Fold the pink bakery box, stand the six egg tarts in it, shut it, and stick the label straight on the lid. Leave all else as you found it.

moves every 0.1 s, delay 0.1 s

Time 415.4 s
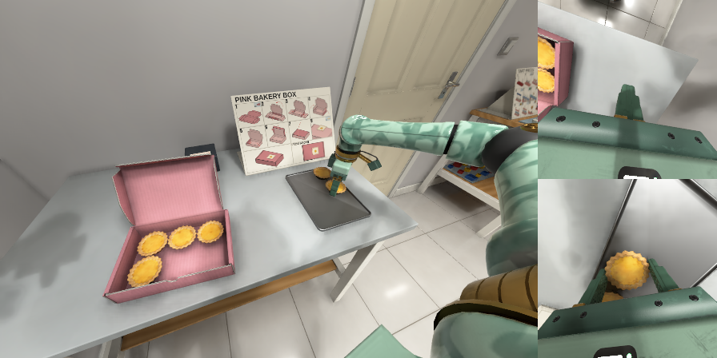C540 R561611366500600500448500415069e607541312 L383588275501600499408500462000e377511207 E472540

hold
R500499500501500500497
R500499500501500500496
R500499499500500500508
hold
R500500500500500500508
hold
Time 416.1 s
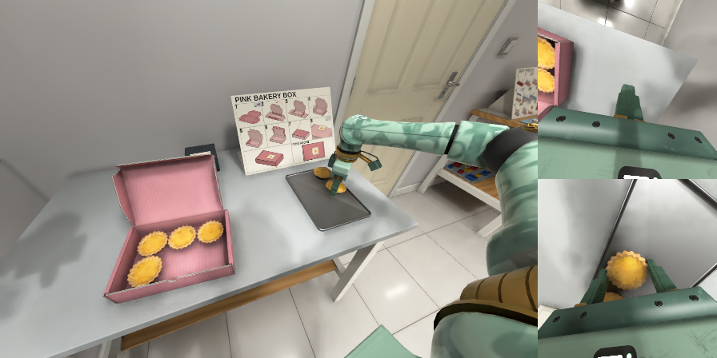C540 R561611366500600500448500415065e607541312 L383588275501600499408500462000e377511207 E472540

hold
R500499499
hold
hold
R500499500500500500508
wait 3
R500487499
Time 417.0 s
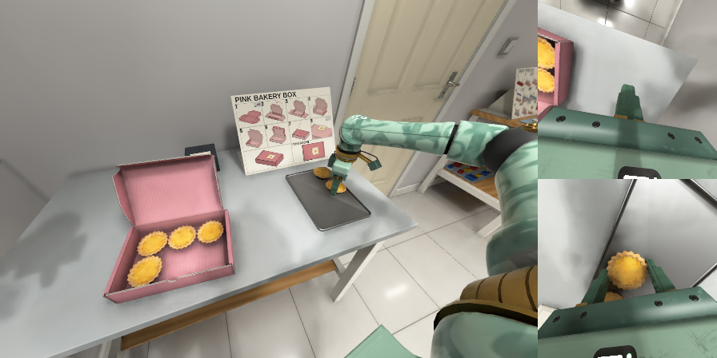C540 R561611366500600500448500415063e607541312 L383588275501600499408500462000e377511207 E472540

R499475498
R491468493
R480469487
R469469481500500500508e492486506
R461469477
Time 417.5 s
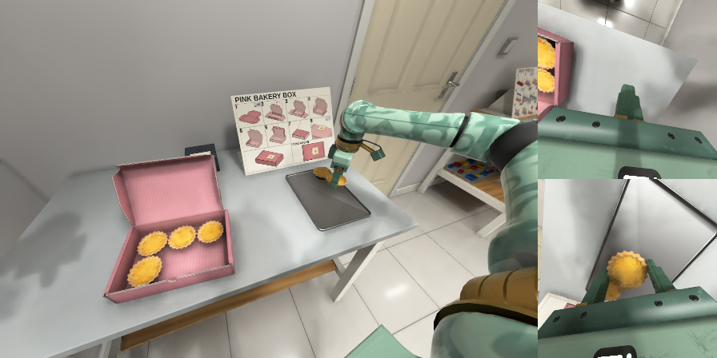C540 R557600363500600501448501415063e607538311 L383588275501600499408500462000e377511207 E472540

R458470475
R457472474
R455476473
R454481472
R453487471
